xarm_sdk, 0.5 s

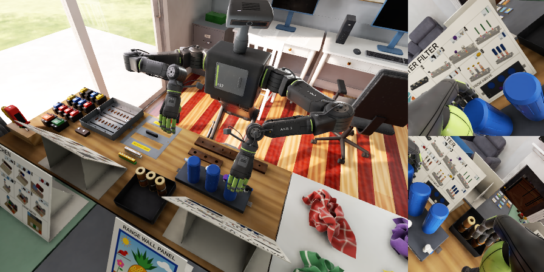R 428 -116 268, 0 -1 -100, 97 26 0, 53, tips 15 13 124, 21 81 125, 4 80 125, -12 81 122, -28 83 109. L 491 204 164, 0 0 -100, -100 -4 0, 66, tips 15 -6 125, 21 -88 126, 4 -87 126, -13 -88 121, -27 -90 109. Base. Camera 966 264 891, -63 -28 -72, -45 89 5
right.set_servo_cartesian([428.2, -116.4, 267.7, 179.9, 0.4, 105.1])
right.set_gripper_position(467)
right.move_thumb(15.4, 12.7, 124.4)
right.move_index(21.3, 80.5, 125.1)
right.move_middle(3.8, 80.5, 124.9)
right.move_ring(-12.3, 80.9, 121.9)
right.move_little(-27.8, 82.7, 108.9)
left.set_servo_cartesian([490.8, 204.4, 164.2, -179.9, 0.1, -87.8])
left.set_gripper_position(588)
left.move_thumb(14.9, -6.0, 124.6)
left.move_index(20.9, -87.6, 125.8)
left.move_middle(4.2, -87.4, 125.7)
left.move_ring(-12.7, -87.7, 121.3)
left.move_little(-27.1, -89.5, 109.1)
base.move(0.0, 0.0, 0.0)

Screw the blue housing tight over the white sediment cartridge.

right.set_servo_cartesian([428.6, -117.3, 267.7, 179.9, 0.4, 105.1])
right.set_gripper_position(468)
right.move_thumb(15.5, 12.8, 124.4)
right.move_middle(3.8, 81.1, 124.8)
right.move_ring(-12.3, 81.1, 121.9)
right.move_little(-27.9, 82.4, 108.9)
left.set_servo_cartesian([494.3, 204.3, 164.2, -179.9, 0.1, -22.4])
left.set_gripper_position(590)
left.move_thumb(14.9, -6.1, 124.6)
left.move_index(20.6, -88.2, 125.8)
left.move_middle(4.3, -88.3, 125.7)
left.move_ring(-12.7, -87.2, 121.3)
left.move_little(-27.0, -89.5, 109.1)
